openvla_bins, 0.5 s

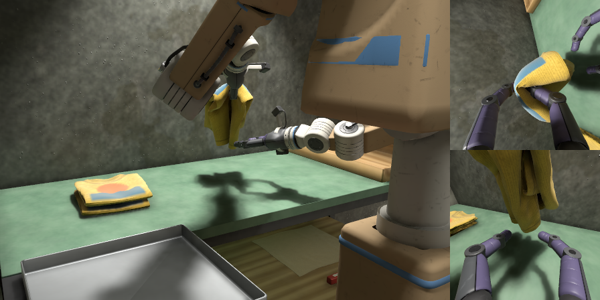R 59 -22 1151, -74 6 67, 65 -17 74, 46, tips 0 -31 146, 0 31 147. L 17 -169 1126, -7 29 96, 8 96 -28, 2, tips 0 6 147, 0 -12 147. Base. Camera 1175, 1 -97 -24

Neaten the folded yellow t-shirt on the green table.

114 127 147 129 133 131 93 128 128 128 128 128 128 128 128 128 128 128 128 0 128 128 128 128 128 128 128 128 128
